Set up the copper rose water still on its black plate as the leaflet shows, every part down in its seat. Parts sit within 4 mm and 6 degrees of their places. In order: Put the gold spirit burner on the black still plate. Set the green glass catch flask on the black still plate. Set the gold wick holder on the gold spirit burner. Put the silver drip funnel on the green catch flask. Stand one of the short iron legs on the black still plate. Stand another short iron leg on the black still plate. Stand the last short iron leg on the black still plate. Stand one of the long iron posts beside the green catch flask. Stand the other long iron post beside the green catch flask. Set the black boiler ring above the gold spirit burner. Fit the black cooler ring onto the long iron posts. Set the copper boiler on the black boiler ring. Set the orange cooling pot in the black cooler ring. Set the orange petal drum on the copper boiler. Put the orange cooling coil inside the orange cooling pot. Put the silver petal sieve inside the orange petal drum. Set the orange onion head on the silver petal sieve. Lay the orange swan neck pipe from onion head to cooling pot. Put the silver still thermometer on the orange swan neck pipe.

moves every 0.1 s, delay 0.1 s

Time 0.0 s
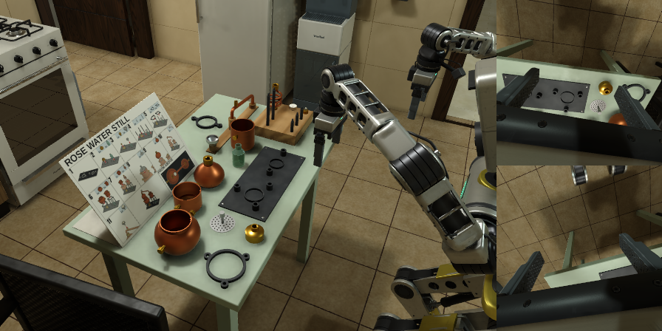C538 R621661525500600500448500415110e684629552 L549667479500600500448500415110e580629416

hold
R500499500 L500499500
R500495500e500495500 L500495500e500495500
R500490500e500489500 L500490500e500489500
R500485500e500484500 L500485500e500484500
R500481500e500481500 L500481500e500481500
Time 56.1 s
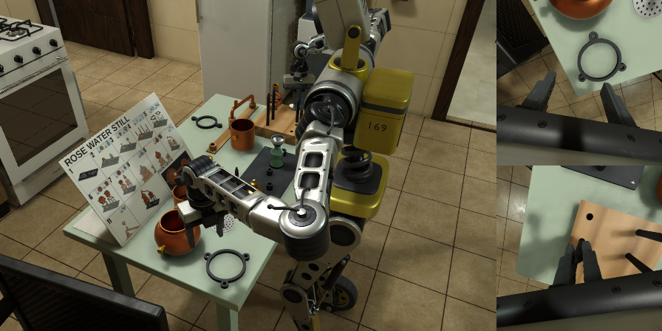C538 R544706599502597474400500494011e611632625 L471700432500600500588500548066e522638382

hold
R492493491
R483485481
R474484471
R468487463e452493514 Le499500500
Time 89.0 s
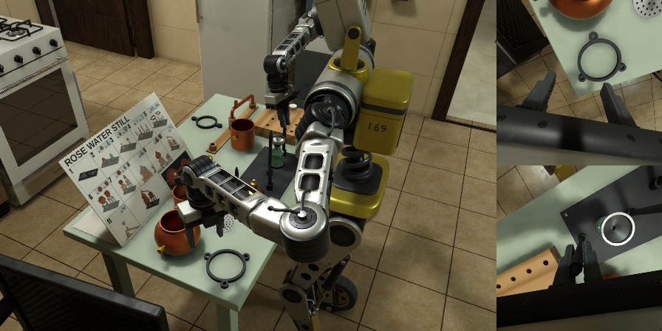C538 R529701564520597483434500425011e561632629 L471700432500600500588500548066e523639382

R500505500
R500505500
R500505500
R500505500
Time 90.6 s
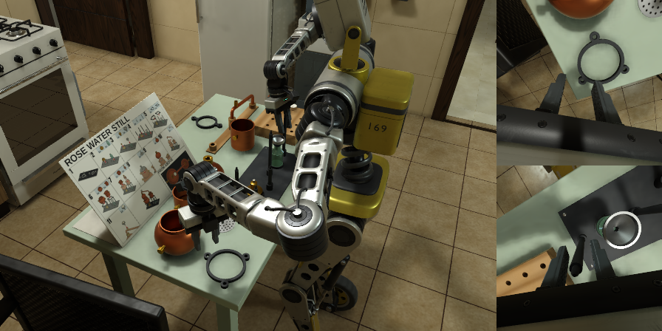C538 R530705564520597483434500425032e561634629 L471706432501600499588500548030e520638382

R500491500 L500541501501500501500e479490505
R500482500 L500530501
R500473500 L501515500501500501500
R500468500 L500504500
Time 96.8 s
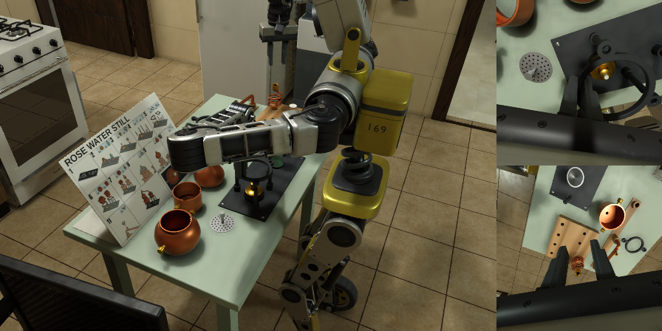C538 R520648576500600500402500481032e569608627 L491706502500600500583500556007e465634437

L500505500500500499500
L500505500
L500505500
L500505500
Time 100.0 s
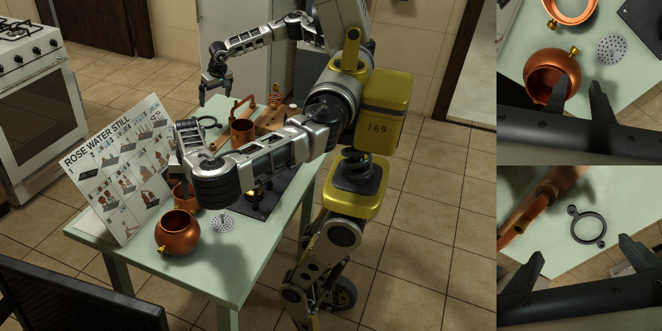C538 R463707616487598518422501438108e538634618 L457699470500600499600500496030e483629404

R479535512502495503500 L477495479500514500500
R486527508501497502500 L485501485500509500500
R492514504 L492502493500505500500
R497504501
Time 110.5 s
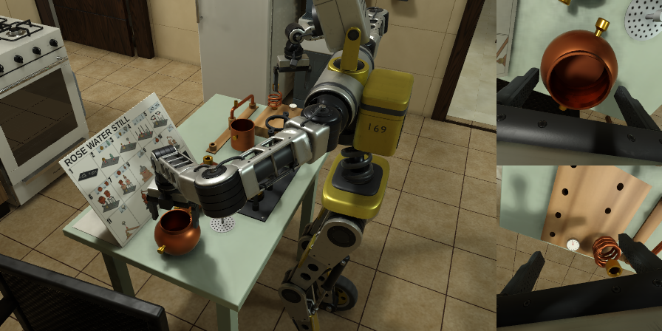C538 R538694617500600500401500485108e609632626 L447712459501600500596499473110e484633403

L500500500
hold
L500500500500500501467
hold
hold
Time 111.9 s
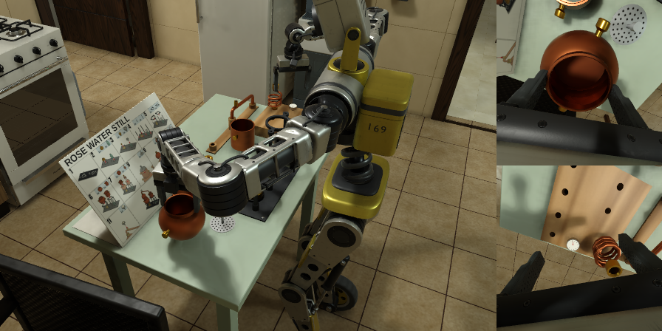C538 R538694617500600500401500485108e609632626 L452699464500600500597500474087e485630402

L536474533
L537475532499500500500
L536475532
L536475533
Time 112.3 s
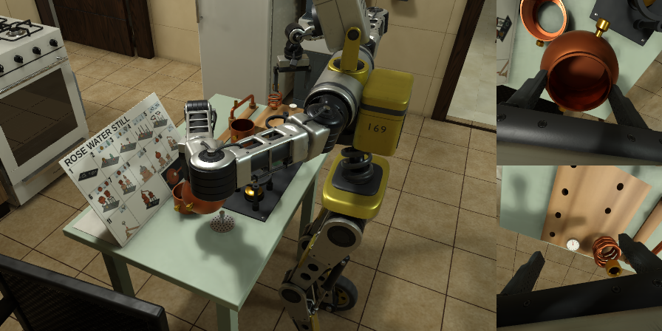C538 R538694617500600500401500485108e609632626 L468688478499600499597500474087e479625408

L537476533e482482534
L538483534e482481541
L539491535e482486547
L539501535e483492550
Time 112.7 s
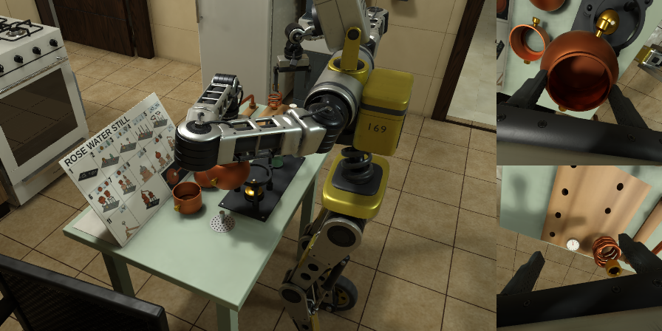C538 R538694617500600500401500485108e609632626 L484679493499600499597500474087e471618423

L537510533501500499500e487497552
L528514526e491502542
L518514517e495505530
L508509508501499500500e498503514
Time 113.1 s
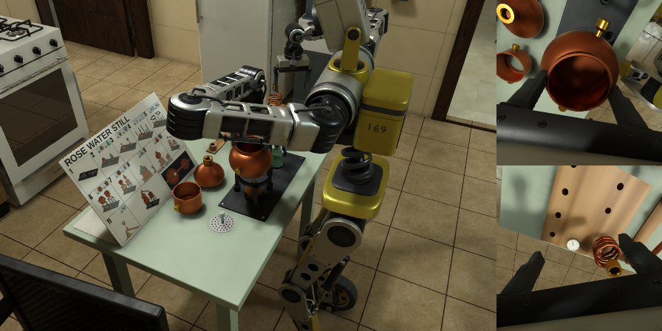C538 R538694617500600500401500485108e609632626 L500682507500600499597500474087e465616445

L502502502
hold
hold
L500499500
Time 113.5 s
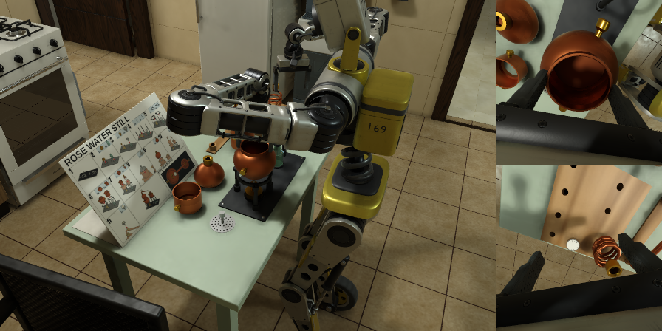C538 R538694617500600500401500485108e609632626 L502684509500600500597500475087e465617448

L500501500500501500500
L500504500
L499505500
L499504500
L500503500
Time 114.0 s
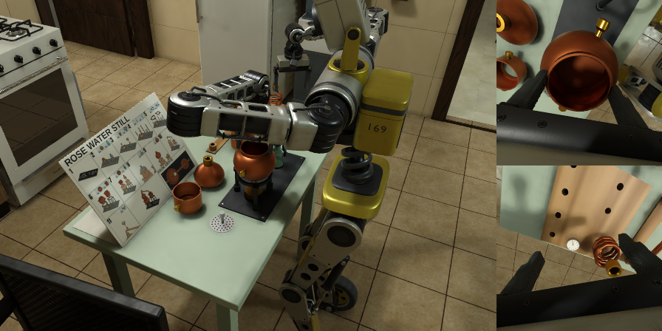C538 R538694617500600500401500485108e609632626 L502686509500600500597500474087e464618449

L500503500
L500503500
L500503500
L501503500
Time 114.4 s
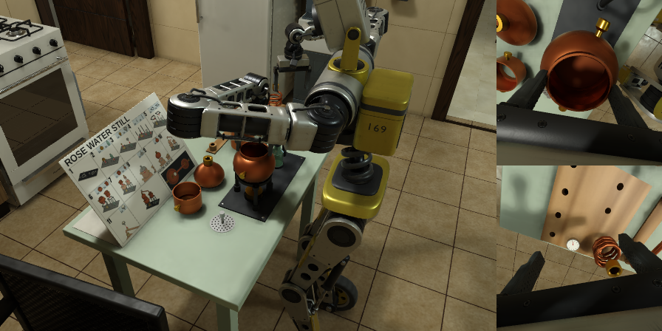C538 R538694617500600500401500485108e609632626 L501688509500600500597500474087e464619449

L500503500
L500502500
L500501500500500499500
hold
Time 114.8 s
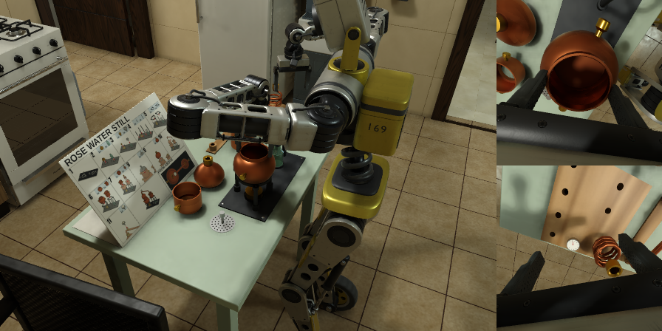C538 R538694617500600500401500485108e609632626 L502689509500600500597500474087e464620449

L500499500500500500500
hold
hold
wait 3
L500500500500500499523
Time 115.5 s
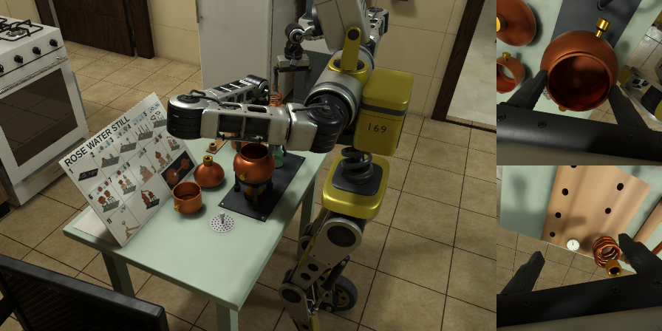C538 R538694617500600500401500485108e609632626 L502689509500600500597500474087e464620449

hold
hold
hold
L500498500
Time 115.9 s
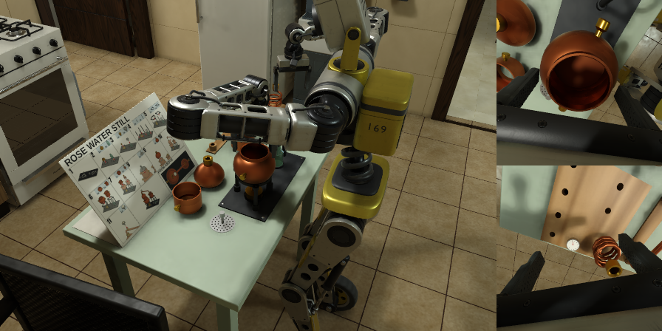C538 R538694617500600500401500485108e609632626 L502689509500600500597500474110e464620449

L500491500
L497484504501500500500
L491480516503500500500
L484480529505500499500
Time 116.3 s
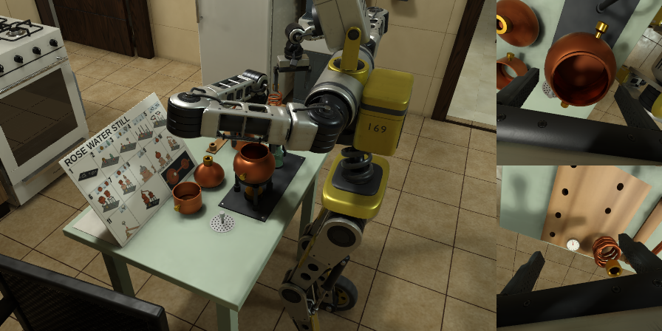C538 R538694617500600500401500485108e609632626 L501685511501600501597500474110e464618448

L478484540507501498500
L476490546508500498500
L479496549508500498500
L484502552507500498500
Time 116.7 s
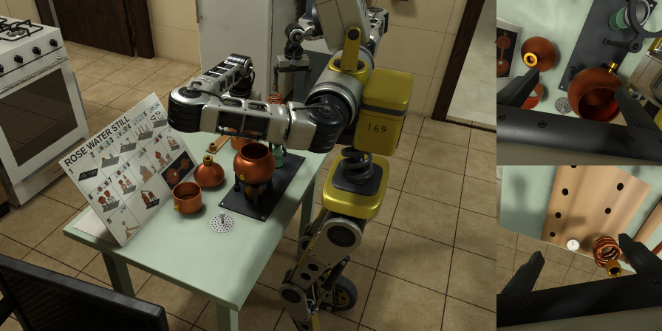C538 R538694617500600500401500485108e609632626 L491678528503599512597500474110e464618453

L490508553506500498500
L496514552505500499500e505510541
L502520551504500500500e508511543
L506523549504500500500
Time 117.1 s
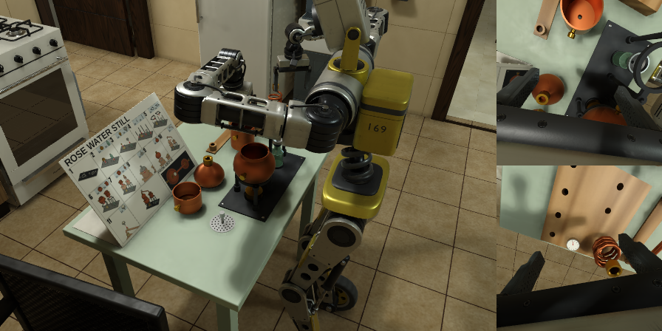C538 R538694617500600500401500485108e609632626 L487682551506598519596499474110e465622469

L507524549503500500500
L507525548503500500500
L508526546503500500500
L507526538
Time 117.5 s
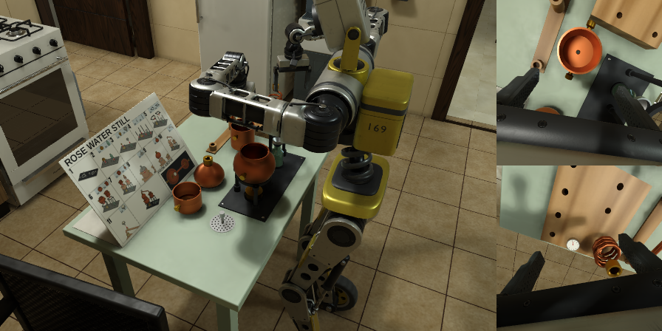C538 R538694617500600500401500485108e609632626 L490693572507597523596500474110e471629487

L504525523502500500500
L502521510
L500511503
L501503501500500500500
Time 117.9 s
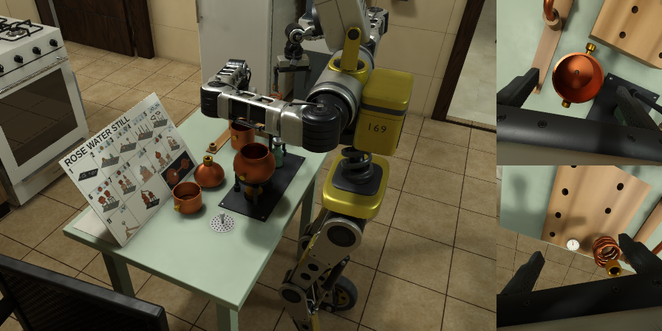C538 R538694617500600500401500485108e609632626 L491702581507597525596500473110e477636497

L501500500
hold
L500503499
L500510499500499500500
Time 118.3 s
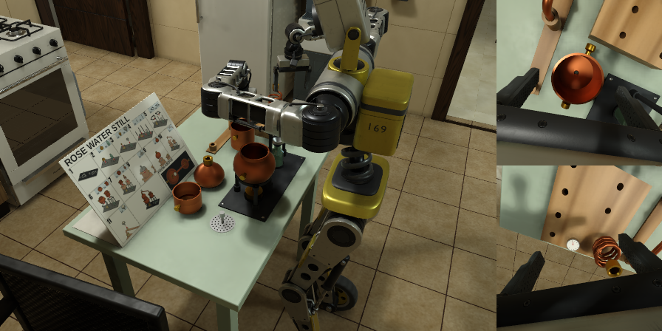C538 R538694617500600500401500485108e609632626 L492703581507597525596500473110e477637497

L500516499
L500520500
L501520500
L501517500
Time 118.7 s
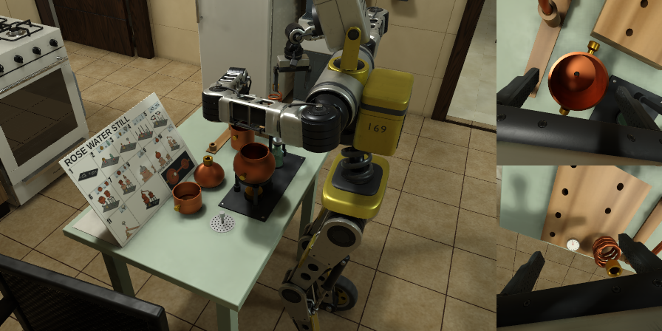C538 R538694617500600500401500485108e609632626 L492710581507597525597500474110e477640497

L500512500
L499506500
hold
hold
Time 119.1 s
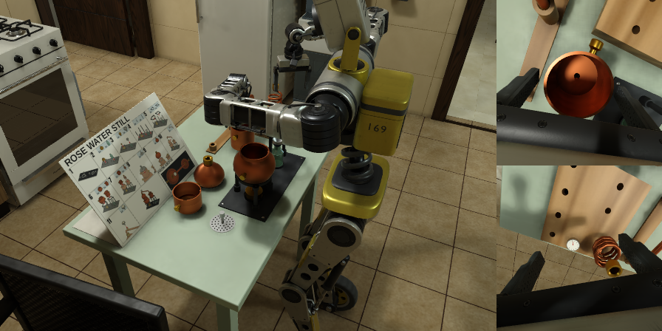C538 R538694617500600500401500485108e609632626 L492714581507597525597500474110e478643498

L500500500500500500468
hold
hold
hold
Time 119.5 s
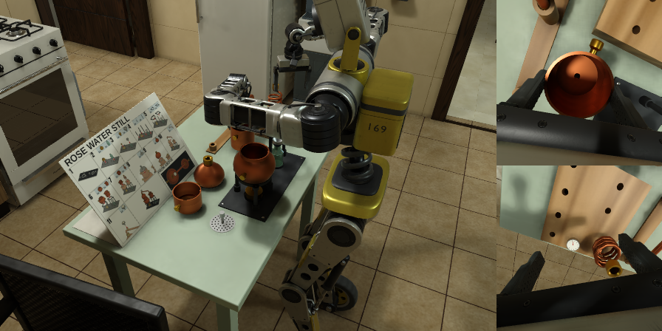C538 R538694617500600500401500485108e609632626 L492714581507597525597500474088e478643498

hold
L500496500
L500490500
L501476500
L502463499
L505453498
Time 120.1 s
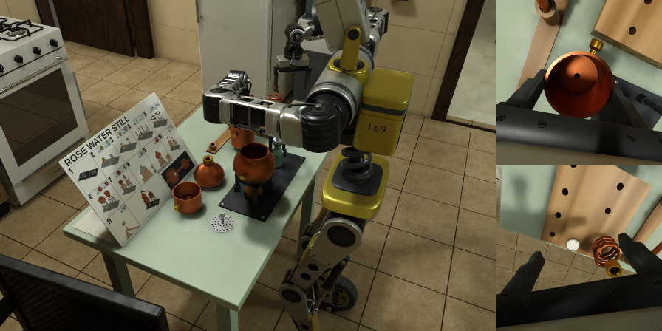C538 R538694617500600500401500485108e609632626 L492710581507597525597500474088e478641498

L509450496
L513450494
L515451493499500500500
L517452493
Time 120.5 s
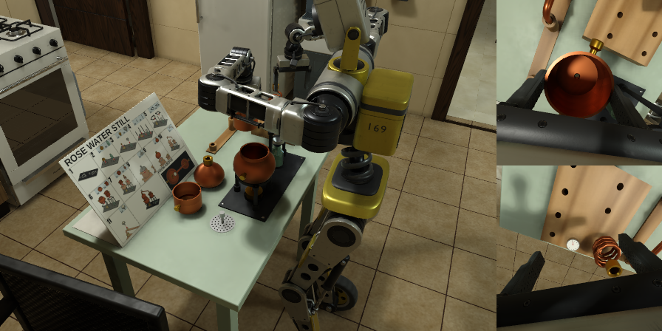C538 R538694617500600500401500485108e609632626 L495689579506597525597500474088e475629495

L517452493
L519455488
L523460481
L526473472
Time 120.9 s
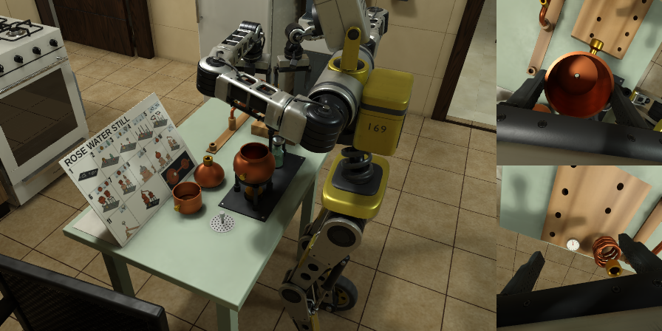C538 R538694617500600500401500485108e609632626 L503668575506597524597500474088e476617494

L529487465500500500500
L528499461
L527505461501500500500
L521509469e495495486
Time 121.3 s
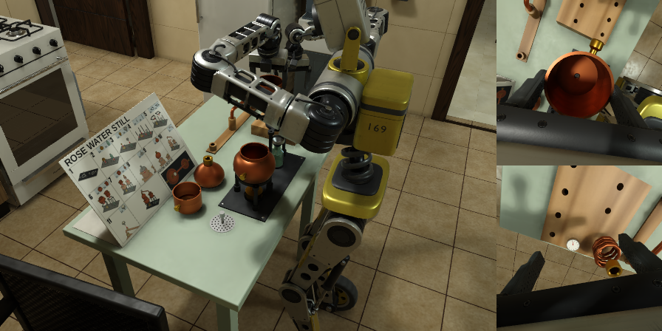C538 R538694617500600500401500485108e609632626 L515661561506597524597501474088e473611487

L514511479500500499500
L508508489
hold
L500500500
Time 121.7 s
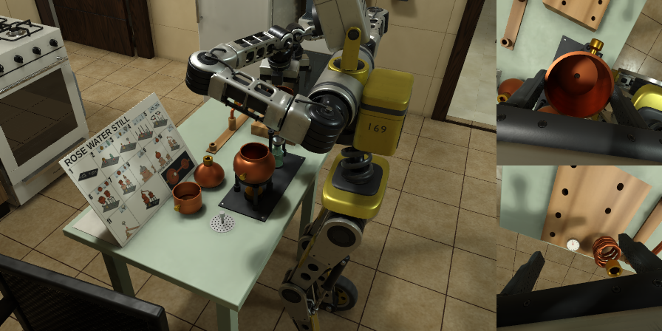C538 R538694617500600500401500485108e609632626 L522665551507597525597500475088e472610482

hold
hold
L500501500
L500503500
L500505500
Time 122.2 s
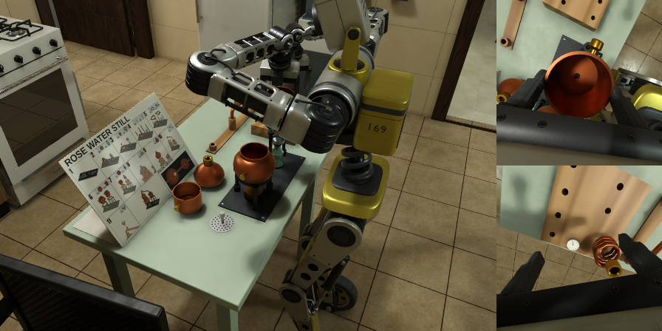C538 R538694617500600500401500485108e609632626 L522665551507597525597500474088e471611482

L500505500
L500504500
L500504500
L500504500
